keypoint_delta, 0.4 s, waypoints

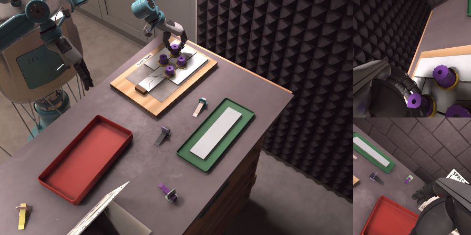R -339 880 866, 0 100 0, 69 0 -73, 96, tips 15 -12 123, 21 106 124, 4 106 125. L -43 1063 1189, -1 100 0, -98 -1 -17, 21, tips 15 -28 124, 25 -64 125, 6 -64 125. Base. Camera 1130, -3 79 62, 100 3 0

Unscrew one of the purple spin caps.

R500500500 L500500500528500487474499517t502483495i498509497m500507497
